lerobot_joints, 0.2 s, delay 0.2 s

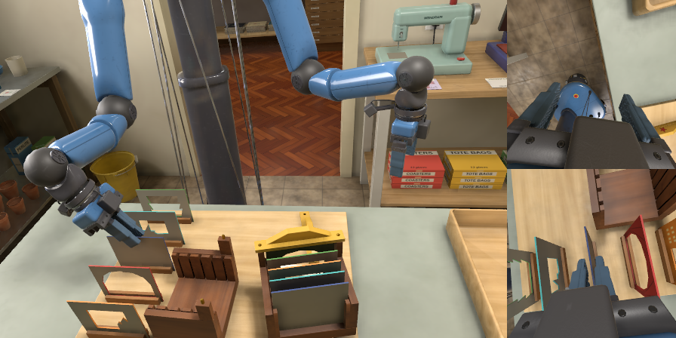R joints 16 15 90 33 -103 -78, 540 -224 123, 14 51 -85, 94 -33 -4, 14. L joints 29 16 95 0 -110 16, 469 433 122, 0 0 -100, 71 -71 0, 94. Torso joints 803. Base. Camera 1178 -28 675, -82 10 -57, 19 98 -11
{"right_j1.pos": 16.0, "right_j2.pos": 14.9, "right_j3.pos": 90.0, "right_j4.pos": 33.1, "right_j5.pos": -102.7, "right_j6.pos": -78.3, "right_grip.pos": 15, "left_j1.pos": 29.1, "left_j2.pos": 15.8, "left_j3.pos": 94.8, "left_j4.pos": -0.1, "left_j5.pos": -110.5, "left_j6.pos": 15.9, "left_grip.pos": 100, "t1.pos": 803.2, "forward.pos": 0.0, "left.pos": 0.0, "turn_left.pos": 0.0}

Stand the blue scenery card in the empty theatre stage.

{"right_j1.pos": 16.1, "right_j2.pos": 14.7, "right_j3.pos": 89.5, "right_j4.pos": 33.0, "right_j5.pos": -102.1, "right_j6.pos": -78.7, "right_grip.pos": 15, "left_j1.pos": 29.1, "left_j2.pos": 15.8, "left_j3.pos": 94.8, "left_j4.pos": -0.1, "left_j5.pos": -110.5, "left_j6.pos": 15.9, "left_grip.pos": 100, "t1.pos": 803.2, "forward.pos": 0.1, "left.pos": -0.1, "turn_left.pos": 0.0}
